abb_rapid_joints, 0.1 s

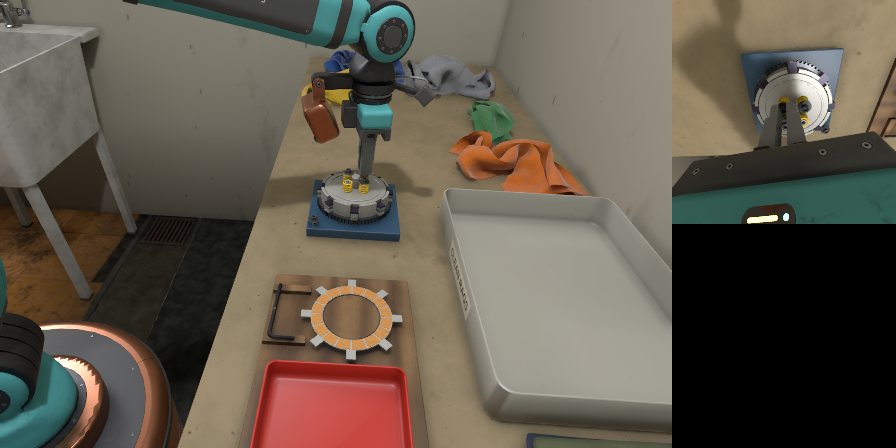R joints -1 7 99 0 74 -166, 719 7 95, 0 1 -100, -24 -97 -1, 9. Camera 421 -573 460, 31 73 -61, 93 -37 4
MoveAbsJ [-0.5,6.8,98.8,0.4,74.4,-166.0], vmax, fine, tool0;
g_MoveTo 8.5;

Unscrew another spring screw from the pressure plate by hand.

MoveAbsJ [-0.5,6.8,98.8,0.4,74.4,-164.0], vmax, fine, tool0;
g_MoveTo 18.5;
